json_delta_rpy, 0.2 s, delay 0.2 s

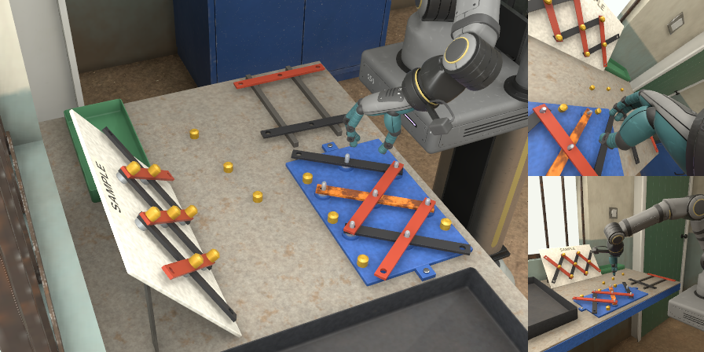R 393 296 123, 4 -9 -99, 70 -71 10, 33, tips 13 17 105, 20 62 106, 6 62 105. Base. Camera 907 1035 830, -31 -68 -66, -92 40 2

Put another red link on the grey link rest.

{"arm": {"position": {"x": -2.9, "y": 1.3, "z": -0.3}, "rotation": {"roll": 0.2, "pitch": 0.4, "yaw": -1.4}}}
